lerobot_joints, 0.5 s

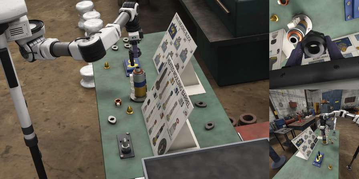R joints 62 101 -84 111 -78 91 -113, 697 -40 220, 0 0 -100, 30 96 0, 50. Torso joints 674. Base. Camera 128 -1751 1166, 25 80 -54, 93 -36 -10
{"j1.pos": 61.8, "j2.pos": 100.7, "j3.pos": -83.9, "j4.pos": 110.9, "j5.pos": -77.8, "j6.pos": 91.5, "j7.pos": -112.9, "grip.pos": 45, "t1.pos": 673.9, "forward.pos": 0.0, "left.pos": 0.0, "turn_left.pos": 0.0}

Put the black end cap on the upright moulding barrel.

{"j1.pos": 70.2, "j2.pos": 96.3, "j3.pos": -83.3, "j4.pos": 113.4, "j5.pos": -81.3, "j6.pos": 93.3, "j7.pos": -151.1, "grip.pos": 36, "t1.pos": 674.1, "forward.pos": 0.0, "left.pos": 0.0, "turn_left.pos": 0.0}
